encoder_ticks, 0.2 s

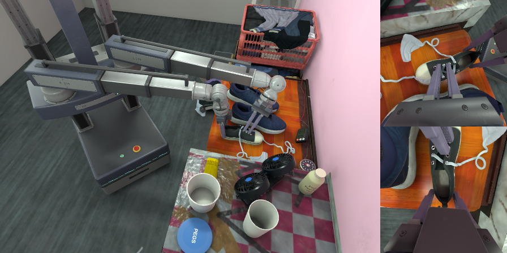R joints -49 177 156 -1 -78 5, 570 415 33, 15 14 -98, 69 -72 0, 48. L joints 39 161 160 30 -105 89, 639 492 66, 10 -54 -84, -85 -49 21, 12. Torso joints 356. Camera 1034 -57 912, -52 31 -80, 53 85 -1
1494,177,156,2034,1161,2105,48,2486,161,160,2390,856,3056,12,356

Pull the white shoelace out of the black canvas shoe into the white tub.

1495,177,156,2036,1162,2105,39,2485,160,159,2388,861,3055,0,356
